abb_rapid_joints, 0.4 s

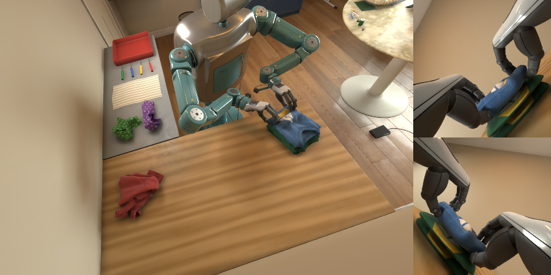R joints 95 31 -117 131 -26 -94 104, 541 -56 64, 77 14 -63, 61 17 78, 27, tips 15 26 124, 21 68 126, 4 68 125. L joints 79 36 -101 131 -32 -87 91, 541 58 62, 77 -13 -63, -60 17 -78, 15, tips 15 -34 124, 21 -65 125, 4 -63 125. Torso joints 150. Base. Camera 858 -570 818, -49 25 -83, 60 79 -12
T_ROB_R: MoveAbsJ [95.5,30.9,-116.9,131.2,-26.4,-94.0,104.5], vmax, fine, tool0;
T_ROB_R: g_MoveTo 27.4;
T_ROB_R: Set_thumb [14.9,25.6,124.5];
T_ROB_R: Set_index [20.9,68.2,125.7];
T_ROB_R: Set_middle [4.1,67.8,125.3];
T_ROB_L: MoveAbsJ [79.3,35.5,-100.7,131.0,-32.5,-87.0,91.2], vmax, fine, tool0;
T_ROB_L: g_MoveTo 14.8;
T_ROB_L: Set_thumb [15.4,-34.2,123.8];
T_ROB_L: Set_index [20.7,-64.7,125.4];
T_ROB_L: Set_middle [4.0,-63.4,125.2];
Set_torso [150.2];
Set_base [0.0,0.0,0.0];

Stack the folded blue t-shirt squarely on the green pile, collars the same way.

T_ROB_R: MoveAbsJ [95.6,30.7,-116.4,137.2,-22.8,-98.4,102.5], vmax, fine, tool0;
T_ROB_R: g_MoveTo 34.6;
T_ROB_R: Set_thumb [14.7,20.1,125.4];
T_ROB_R: Set_index [21.3,68.5,124.8];
T_ROB_R: Set_middle [4.2,68.3,125.4];
T_ROB_L: MoveAbsJ [79.4,35.2,-100.8,136.9,-29.1,-92.1,88.9], vmax, fine, tool0;
T_ROB_L: g_MoveTo 15.0;
T_ROB_L: Set_thumb [15.5,-34.3,123.8];
T_ROB_L: Set_index [20.7,-64.6,125.5];
T_ROB_L: Set_middle [4.0,-63.6,125.3];
Set_torso [149.2];
